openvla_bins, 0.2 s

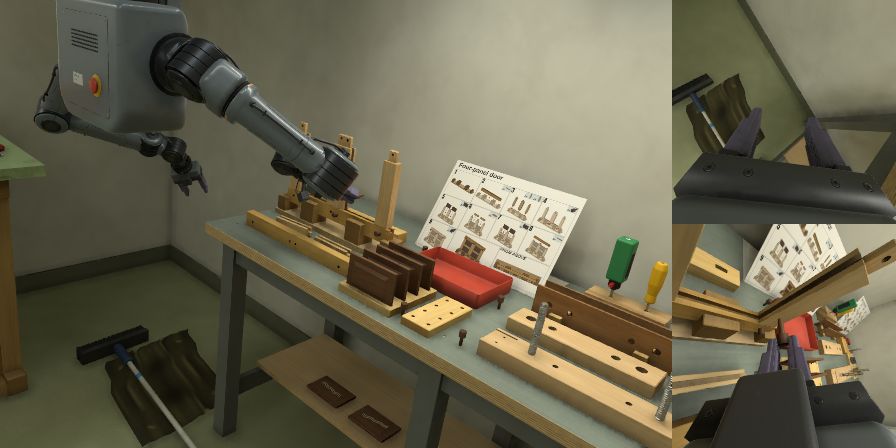R 45 -78 1596, 85 45 26, 50 -59 -63, 14. L -496 -122 2037, 15 57 81, 98 -17 -6, 58. Base. Camera 1452, 12 -93 -34

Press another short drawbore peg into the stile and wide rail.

103 138 155 130 130 127 1 128 128 128 128 128 128 156 128 128 128
